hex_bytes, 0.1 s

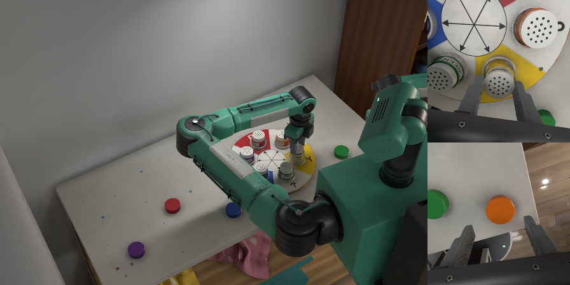R 495 1388 1315, -1 100 0, 93 1 37, 69. L 218 1389 1275, 1 100 0, 61 0 80, 40. Base. Camera 1465, -3 73 68, 100 4 0

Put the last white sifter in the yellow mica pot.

8008008008008008005E48027FC821800800800B8D800800800
